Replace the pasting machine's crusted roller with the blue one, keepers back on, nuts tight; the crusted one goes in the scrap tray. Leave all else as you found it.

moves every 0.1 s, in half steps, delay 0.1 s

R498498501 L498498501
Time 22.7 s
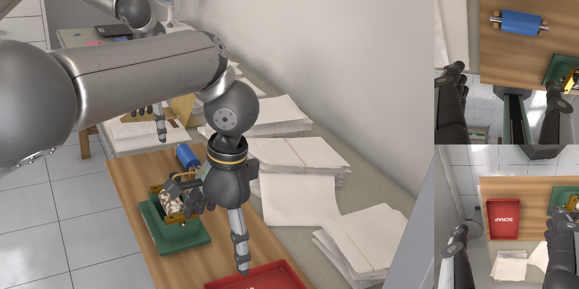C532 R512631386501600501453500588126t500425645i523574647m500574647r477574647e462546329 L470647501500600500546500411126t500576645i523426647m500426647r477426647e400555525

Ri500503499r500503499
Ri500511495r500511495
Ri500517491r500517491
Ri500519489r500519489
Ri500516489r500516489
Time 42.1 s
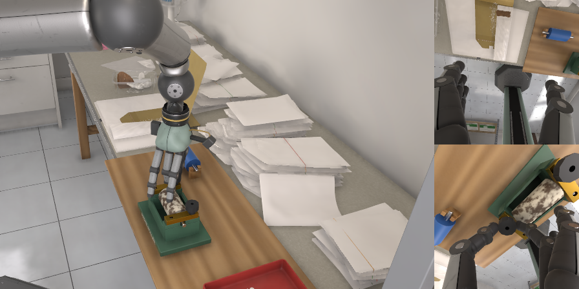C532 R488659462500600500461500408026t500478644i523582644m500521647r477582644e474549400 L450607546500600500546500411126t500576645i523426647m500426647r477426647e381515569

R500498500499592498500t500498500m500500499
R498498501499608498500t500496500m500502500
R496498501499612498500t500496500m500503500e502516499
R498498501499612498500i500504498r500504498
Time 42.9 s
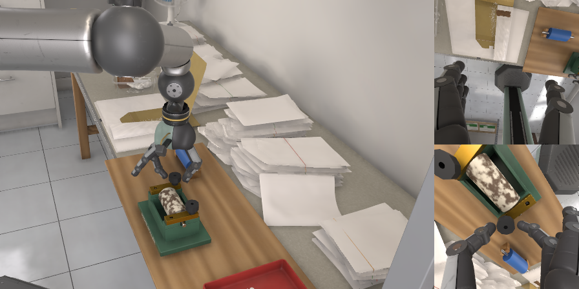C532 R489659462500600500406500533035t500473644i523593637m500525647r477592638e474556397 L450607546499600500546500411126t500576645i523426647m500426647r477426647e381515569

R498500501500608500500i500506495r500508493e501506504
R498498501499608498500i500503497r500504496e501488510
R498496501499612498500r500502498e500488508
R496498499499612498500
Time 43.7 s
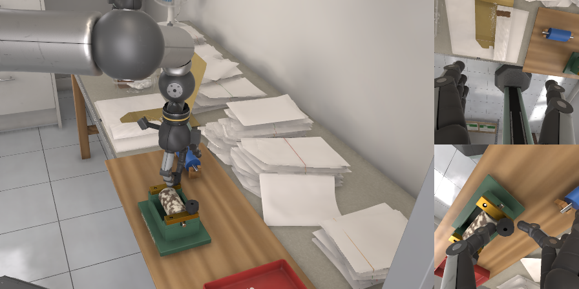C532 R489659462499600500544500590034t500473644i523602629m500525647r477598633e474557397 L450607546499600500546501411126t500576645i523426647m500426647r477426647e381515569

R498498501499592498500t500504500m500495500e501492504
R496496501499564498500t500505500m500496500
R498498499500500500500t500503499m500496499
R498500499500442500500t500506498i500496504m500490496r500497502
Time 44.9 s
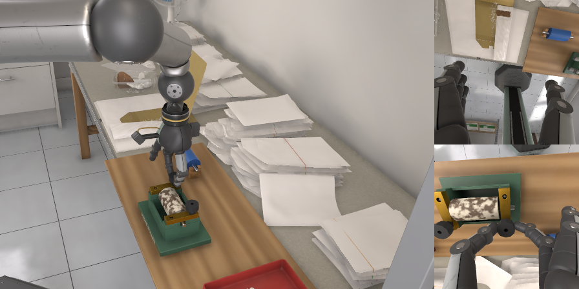C532 R488659462499600500449500586023t500478645i523589640m500519646r477589640e474552399 L450607546500600500546501411126t500576645i523426647m500426647r477426647e381515569

R501498504502390499500i500496503r500496502
R501498504501390502500i500495503r500496502
R499498504501390502500i500497502r500495502e501502510
R499498504500390500500i500500499r500495502
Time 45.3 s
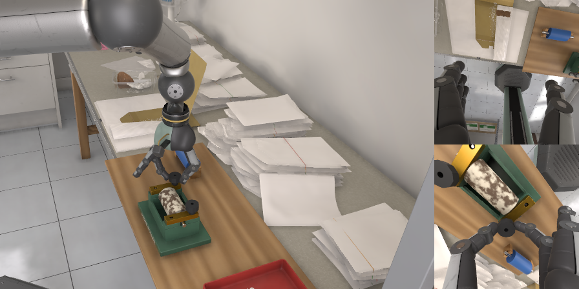C532 R489659461500600500402500520023t500478645i523585643m500519646r477584642e473548401 L450607546500600500546501411126t500576645i523426647m500426647r477426647e381515569

R497498505502388501500i500500499m500484494r500495502e500500508
R497498505501388502500i500499500r500496502e502506506
R495498505501390502500i500495502
R495498505501392502500t500506498i500497502m500489497r500499500e502504506
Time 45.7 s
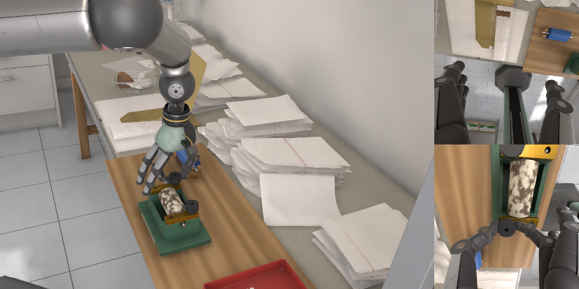C532 R489659462500600499427500432023t500479645i523583643m500519646r477578645e473548401 L450607546499600500546501411126t500576645i523426647m500426647r477426647e381515569

R495498505502404501500t500501499i500501500m500497499r500501499
R495498504502438501500t500499500i500503499m500500499r500502499
R493498504500498500500m500500499
R495498504499558498500t500499500
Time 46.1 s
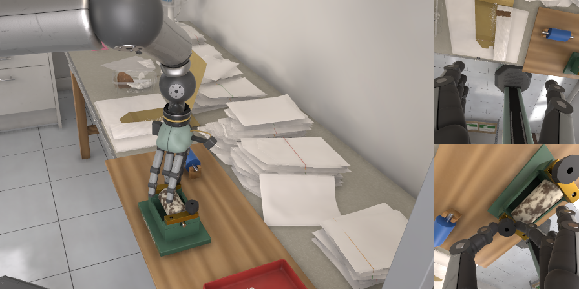C532 R489659462500600500464500407026t500477645i523584643m500522647r477579644e473547401 L450607546499600500546501411126t500576645i523426647m500426647r477426647e381515569

R496498501499592498500t500499500m500501500
R498498501499606498500t500496500m500503500
R498498501500610500500t500496500i500507495m500505500r500509495
R498498501500610500500t500496500i500511493m500503500r500516491
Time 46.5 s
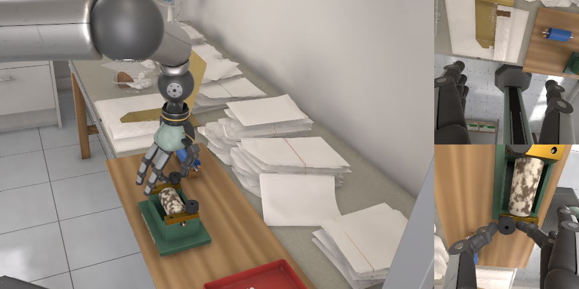C532 R488659462500600500408500461032t500475645i523585642m500524646r477582643e474553399 L450607546500600500546500411126t500576645i523426647m500426647r477426647e381515569

R498498501499612498500i500514490r500516490e502520499
R498498501499610498500i500511492r500513491
R498498499499610498500i500507494r500508494
R498500499499612498500i500504496r500505496e501516498
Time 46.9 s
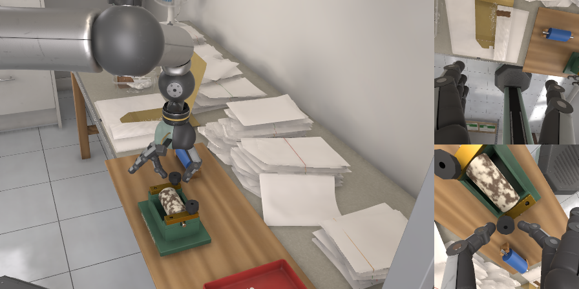C532 R489659462500600500406500533036t500473645i523599632m500526646r477599633e474556397 L450607546500600500546500411126t500576645i523426647m500426647r477426647e381515569

R498498499499610498500i500502498r500502498e500500508
R498498501499610498500i500502498e501496504
R496498501500610500500r500501499
R498498501500612500500r500503497e501500504
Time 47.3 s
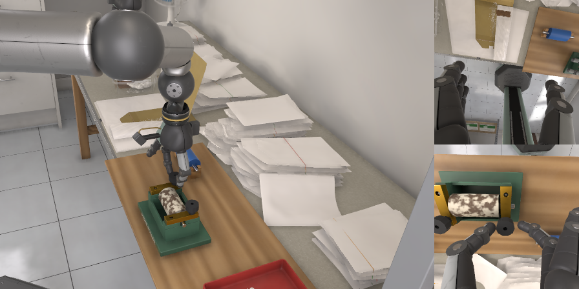C532 R489659462500600500462500592036t500472645i523599633m500526646r477600632e474557397 L450607546499600500546501411126t500576645i523426647m500426647r477426647e381515569

R498498501499612498500e501496510
R498496501499610498500t500502500i500504496m500498500r500502498
R496500499499610498500t500505500m500495500r500502498e501498504
R498498499499608498500
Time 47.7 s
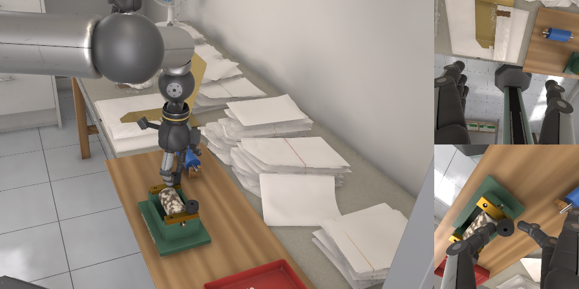C532 R489659462500600500544500590034t500473645i523598633m500525646r477600632e474558397 L450607546500600500546500411126t500576645i523426647m500426647r477426647e381515569

R498496501499596498500t500505500m500495500e501502504
R498500499500572500500t500499500i500505496m500495500
R498498501502536499500t500502499m500496499
R498498499500512500500t500506498i500502499m500490497r500500499
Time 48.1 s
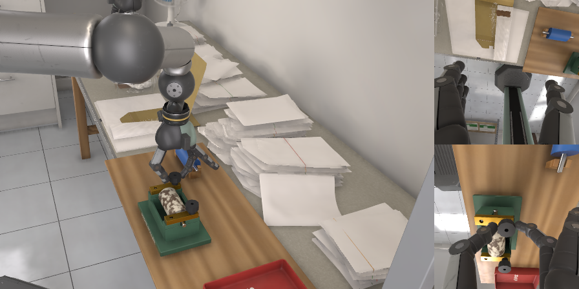C532 R489659462500600500588500547027t500476645i523599632m500521647r477600632e474558397 L450607546500600500546501411126t500576645i523426647m500426647r477426647e381515569

Rt500511497i500496503m500485494r500497503
R498498499i500493506m500485494r500494504
R498498499500490500500t500510497i500494505m500484494r500494504
R498498499500460500500i500494505r500494504
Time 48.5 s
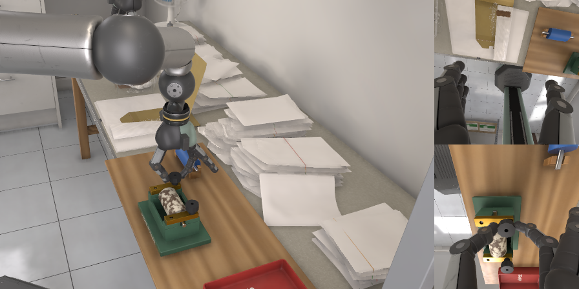C532 R489659462499600500588501548023t500478644i523595636m500520646r477593637e474559397 L450607546500600500546500411126t500576645i523426647m500426647r477426647e381515569

R498498499500430500500i500494504r500493504
R499498498500406500500r500493504e500480508
R499498498500394500500i500497502r500493504
R500498500500390500500i500496503r500493504
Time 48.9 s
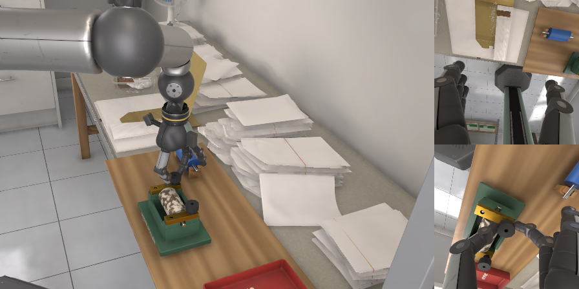C532 R488659462500600500550500586023t500478644i523589640m500519646r477586641e474556397 L450607546500600500546500411126t500576645i523426647m500426647r477426647e381515569

R502498499501388502500i500496503r500493503e500482508
R502498499501388502500i500498501
R502498501502388499500i500502499r500497501e499480511
R503498503502388499500
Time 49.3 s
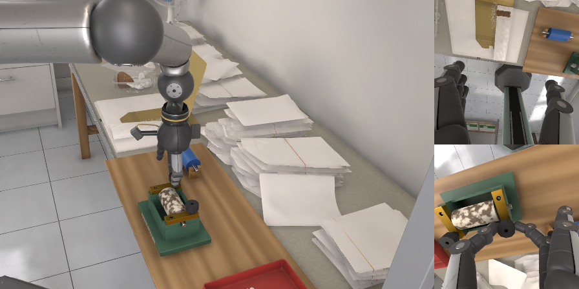C532 R488659462500600499468500595023t500478644i523585642m500519646r477578645e474553399 L450607546500600500546501411126t500576645i523426647m500426647r477426647e381515569

R503498503501390502500e498478517
R501498504501388502500
R502498506502388499500e500498508
R500498506502388501500
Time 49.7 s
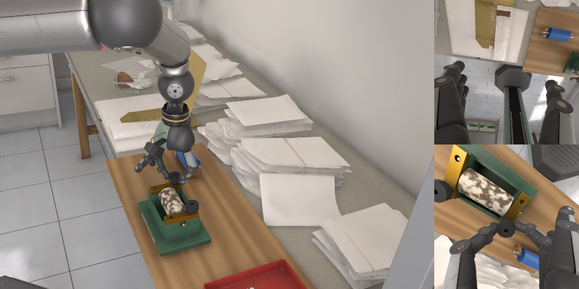C532 R488659461500600499409500540023t500478644i523587641m500519646r477578645e473548401 L450607546499600500546501411126t500576645i523426647m500426647r477426647e381515569

R500498506502386501500e501504504
R498498509502386501500
R496498509501388502500e502502506
R496498507500386500500e502504506
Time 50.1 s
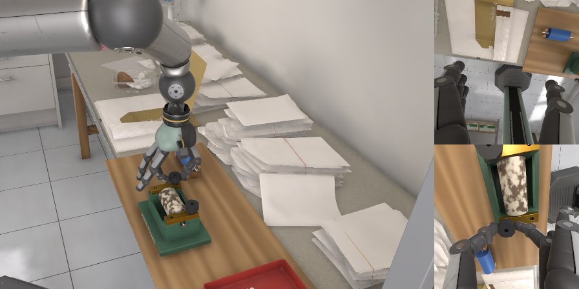C532 R489659461500600500409500459023t500478644i523588641m500519646r477578645e473548400 L450607546499600500546501411126t500576645i523426647m500426647r477426647e381515569

R496498507502392501500t500507498i500501499m500490497
R494498508501404502500t500501500i500501500m500498500e502504506
R491498506501434502500t500499500m500499500e502512501
R493498504500498500500i500501499m500500499
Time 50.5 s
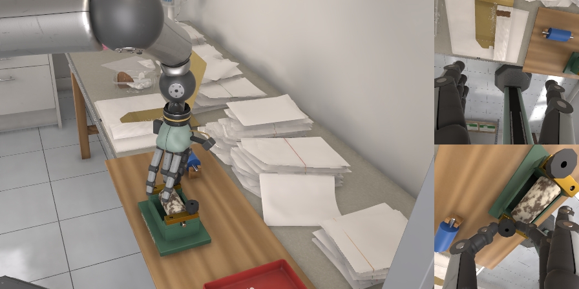C532 R489659462500600500461500408026t500478645i523587642m500521647r477578645e473548401 L450607546499600500546501411126t500576645i523426647m500426647r477426647e381515569

R495498504502556499500t500499500
R497498503501590498500t500499500i500499501m500500499
R498498501499606498500t500496500i500498502m500502500
R498498501500610500500t500497500i500499501m500503500e502516499
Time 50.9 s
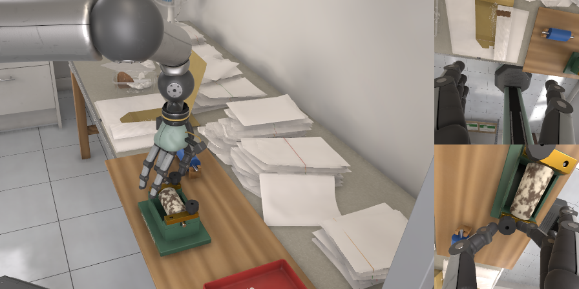C532 R488659462500600500424500435028t500476645i523587641m500522646r477578645e474551399 L450607546500600500546500411126t500576645i523426647m500426647r477426647e380515569

R498498501499610498500i500503498m500503500r500505498e501506504
R498498501499610498500t500498500i500509494r500514492
R498498501499610498500i500506496r500517490
R498498501500612500500i500510492r500516490e502516499
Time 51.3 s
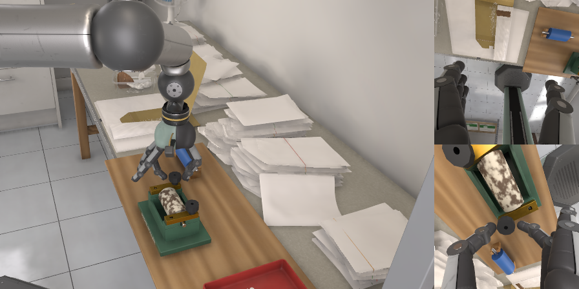C532 R489659462500600500403500522034t500473645i523592638m500525646r477589639e474556397 L450607546500600500546500411126t500576645i523426647m500426647r477426647e381515569

R498498499500612500500i500506495r500512492
R498498501499612498500i500505496e501512498
R498500499499612498500r500503497e501506502
R498498501499612498500r500502498e500492508
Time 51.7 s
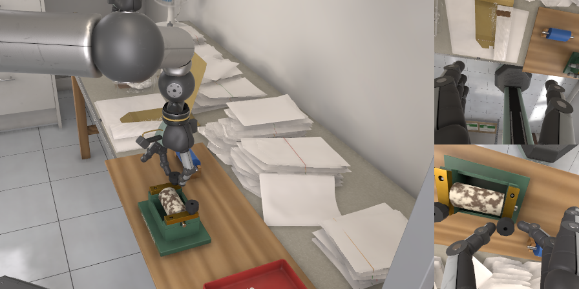C532 R489659462500600500444500583035t500473645i523595636m500525646r477600631e474558397 L450607546499600500546501411126t500576645i523426647m500426647r477426647e381515569

R496498501499610498500i500504497r500503497
R496498501499612498500i500504497e501508504
R498498499500612500500t500502500i500506495m500498500r500503497e501496504
R498498499500610500500t500505500m500496500
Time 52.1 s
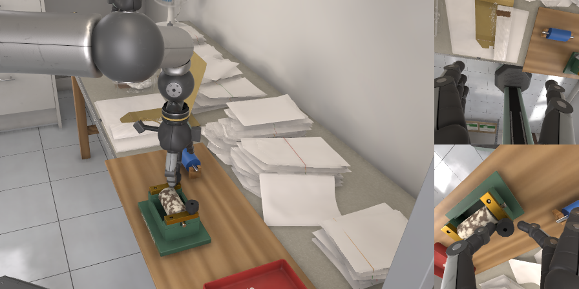C532 R489659462500600500524500597035t500473645i523599633m500525646r477600632e474558397 L450607546500600500546500411126t500576645i523426647m500426647r477426647e381515569

R498498501499608498500e501508504
R498500501499592498500t500505500m500496500
R498498501499564498500t500504500m500496500
R498498499500500500500t500499500m500496500
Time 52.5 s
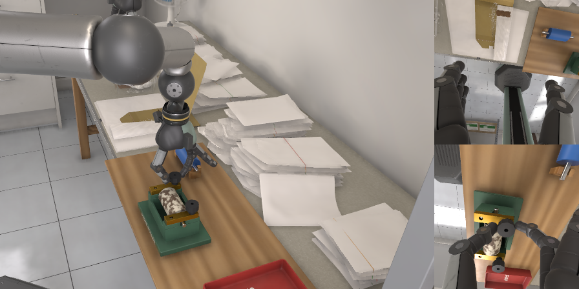C532 R489659462500600500585500552026t500477645i523602630m500521646r477599632e474559396 L450607546499600500546501411126t500576645i523426647m500426647r477426647e381515569

R498498501500442500500t500503499m500496499r500503497
R498498501500410500500t500507498i500498502m500490497r500500499e501484510
R498498501501394502500t500512496i500494505m500486494r500497502
R498496501501388502500i500492507m500487495r500495504
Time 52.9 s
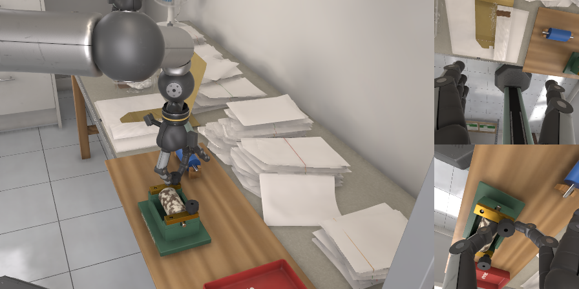C532 R489659462500600500550500586024t500477645i523601631m500519646r477597634e474558397 L450607546500600500546501411126t500576645i523426647m500426647r477426647e381514569

R498496499501388502500t500512496i500493506m500486495r500496503e499480513
R500496500501388502500i500494505r500497502
R500496500500390500500i500494504
R501496502502388499500e499480511
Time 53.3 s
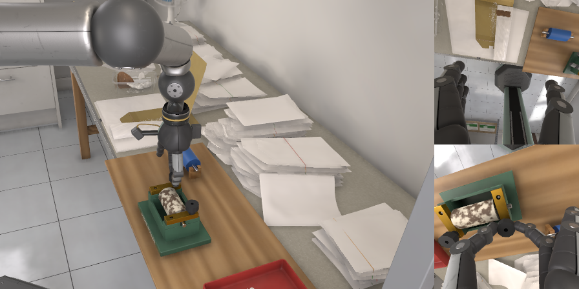C532 R488659462499600500468500595023t500478645i523592638m500518646r477589640e474553398 L450607546499600500546501411126t500576645i523426647m500426647r477426647e381515569

R501496502502390501500
R499496502501390502500i500496502r500502499e498478517
R499496504500392500500i500495503
R499496504500390500500e500496508
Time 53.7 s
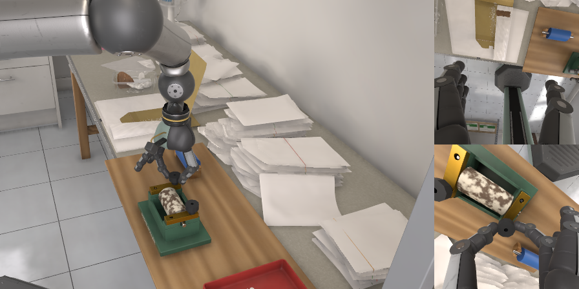C532 R488659462500600500404500529023t500478645i523586641m500519646r477588641e473548401 L450607546499600500546501411126t500576645i523426647m500426647r477426647e381515569

R499496504501390502500i500495502
R497498505502386501500e501506504
R497496505502390501500
R497496505501388502500i500496502e501496510
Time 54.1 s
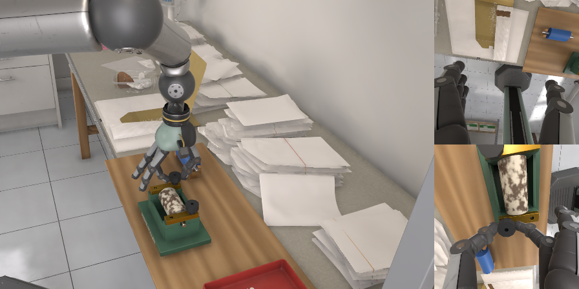C532 R489659462500600500409500458022t500479644i523581643m500519646r477589640e473548400 L450607546499600500546501411126t500576645i523426647m500426647r477426647e381515569

R495498505500392500500t500507498i500498501m500490497e502506508
R495498505500408500500t500501499i500501500m500497499
R495496504501438502500t500499500m500499500
R495498504500500500500t500499500m500499500
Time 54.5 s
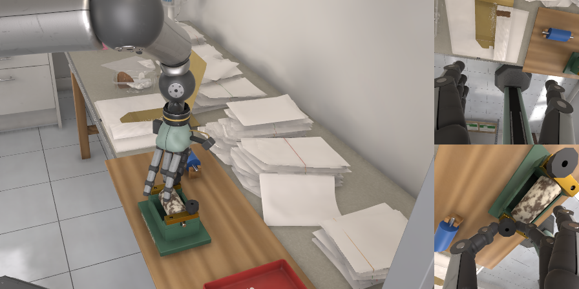C532 R489659462500600500462500408025t500479644i523581644m500521647r477589640e473548401 L450607546499600500546501411126t500576645i523426647m500426647r477426647e381515569

R496498501501558498500t500499500m500499499
R496498501501592498500t500498500m500500499
R498498501500604500500t500495500m500502499
R498500501500610500500t500496500m500503499e502520501
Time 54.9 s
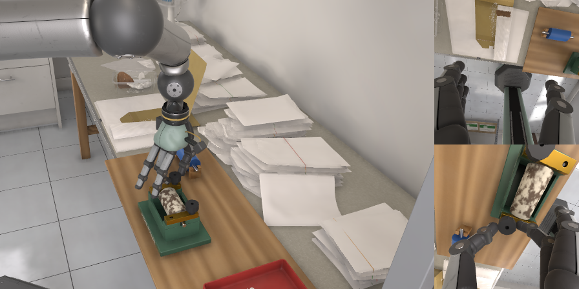C532 R488658462500600500425500434028t500477644i523582644m500523646r477589640e474550399 L450607546500600500546501411126t500576645i523426647m500426647r477426647e381515569

R498498501499612498500m500502500
R498498501499610498500i500510494m500502500r500507495
R498498499499610498500t500499500i500513492r500510492
R498498499500610500500i500516489r500509493e501516498
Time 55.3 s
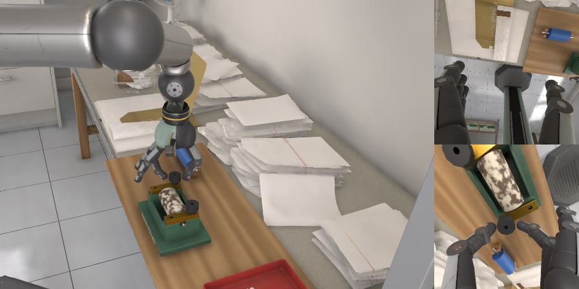C532 R489659463500600500401500512033t500474644i523586641m500525646r477592638e474554398 L450607546500600500546500411126t500576645i523426647m500426647r477426647e381515569

R498498499500612500500i500512491m500501501r500507494
R498498501499612498500r500507494e501508504
R498500499499612498500t500499500i500504496r500506494e500498508
R496498501499612498500i500503498r500504496
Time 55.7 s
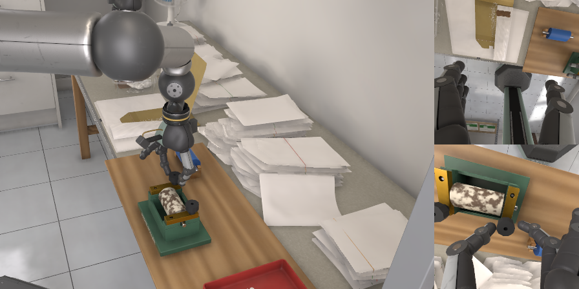C532 R489659462500600500444500583035t500473644i523600631m500526647r477598633e474557397 L450607546500600500546501411126t500576645i523426647m500426647r477426647e381515569

R496498499499610498500r500504496e501504504
R498498499499612498500e501496504
R498498501500610500500t500502501m500497500
R498498501500612500500t500504501m500494500r500504496e501500502
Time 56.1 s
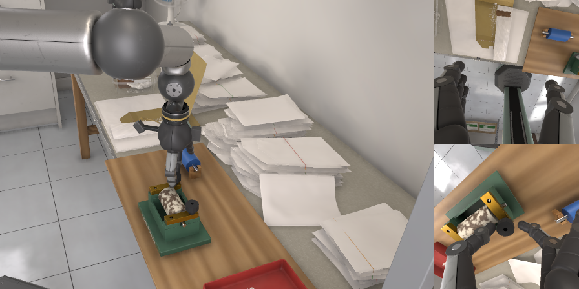C532 R489658462500600500524500597036t500473645i523603629m500526647r477598633e474557397 L450607546500600500546501411126t500576645i523426647m500426647r477426647e381514569

R498498501499606498500t500504500e501494504
R498496501499594498500t500505500m500494500
R498498501499574498500t500501499m500498499
R498500499500538500500t500504499i500498501m500493498r500504497
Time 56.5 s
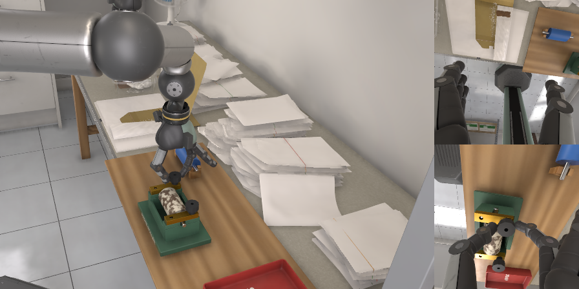C532 R489658462500600500584500555027t500476645i523603629m500521647r477598633e474557397 L450607546500600500546501411126t500576645i523426647m500426647r477426647e381514569

R498498499500512500500t500508497i500495504m500487495r500501499
R498498499t500510497i500494505m500484494r500497503
Rt500508497i500494505m500487495r500494505
R498498499500490500500t500503499i500494505m500494498r500494505
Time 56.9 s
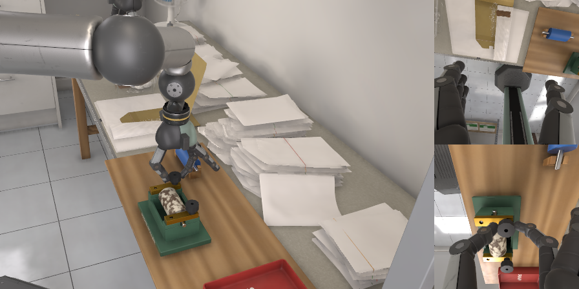C532 R489659462500600500589500545024t500478644i523598633m500519646r477597634e474559397 L450607546499600500546501411126t500576645i523426647m500426647r477426647e381515569

R498498499500460500500i500493505r500494504e500488508
R498498499500430500500t500504499i500493504m500492498r500497502
R498496499500406500500t500505499i500493504m500490497r500498502
R499498498501396502500t500506498i500493504m500489496r500495503e500482508
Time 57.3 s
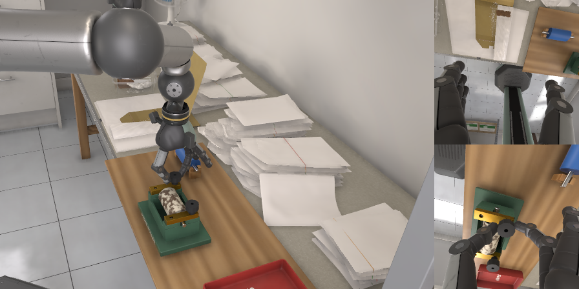C532 R488659462500600500566500575025t500478644i523589639m500520646r477591638e474557397 L450607546500600500546500411126t500576645i523426647m500426647r477426647e381515569

R499498498501392502500t500508498i500493504m500487496r500496503
R499498498500390500500t500509497i500493504m500486495r500499501
R500498500500388500500t500510497i500494503m500485495e499480513
R500498500501388502500
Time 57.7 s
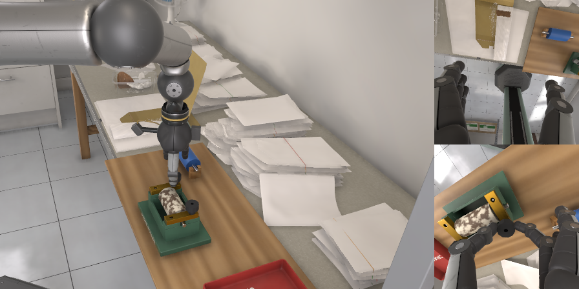C532 R488659462500600500490500599024t500478644i523581644m500519646r477587641e474553398 L450607546500600500546500411126t500576645i523426647m500426647r477426647e381515569

R502496501501388502500i500497501
R502496501500390500500e498478517
R501498504502390499500e499488513
R501498504502388501500
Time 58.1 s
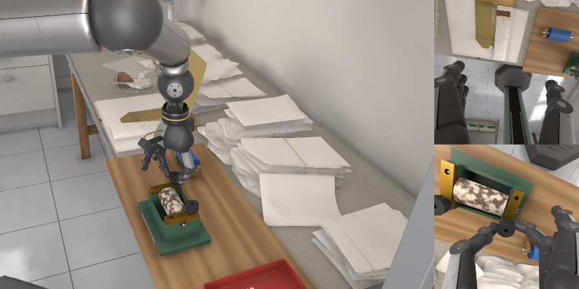C532 R488658462500600499419500558023t500478644i523577645m500519646r477588641e473548400 L450607546500600500546501411126t500576645i523426647m500426647r477426647e381515569

R499498504502388501500e500500508
R500498506500388500500e502504506
R498498507501390502500
R498498507501390502500e502504506
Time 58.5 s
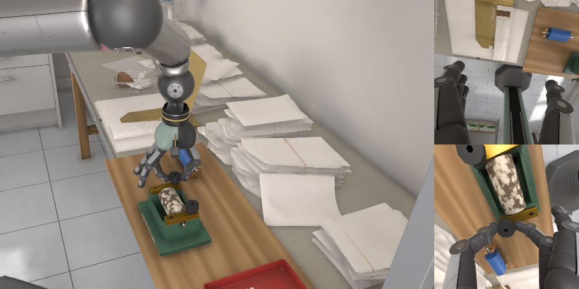C532 R489659461500600499403500477023t500478644i523577645m500519646r477588641e473548400 L450607546499600500546501411126t500576645i523426647m500426647r477426647e381515569

R496498507502390501500
R495498505502394501500t500506498m500490496r500501499e501502502
R495498505501404502500t500501500m500497500r500501500e502506506
R493498506500436500500t500499500m500500499
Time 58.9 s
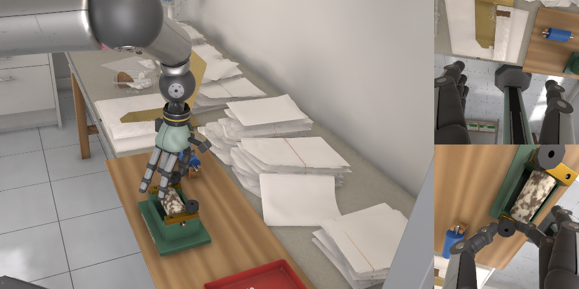C532 R489658462500600500449500414024t500478644i523577645m500520646r477587641e473547400 L450607546499600500546501411126t500576645i523426647m500426647r477426647e381515569

R493498506500498500500t500499500m500500499r500501499
R495498504502556499500t500499500m500500499
R496498501502592499500t500498500r500499501
R498498501499608498500t500496500m500503500r500498502
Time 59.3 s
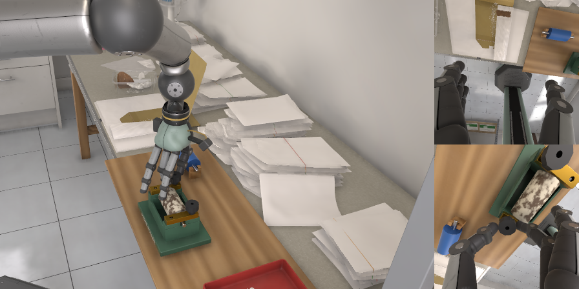C532 R488658462500600500432500427028t500477645i523577645m500522646r477588641e474550399 L450607546500600500546500411126t500576645i523426647m500426647r477426647e381515569

R498498501499612498500t500497500r500499501
R498498501499612498500m500503500r500501500e502514499
R498498501499610498500t500499500i500511494r500508495e501504504
R498498501500612500500t500499500i500517491r500510493
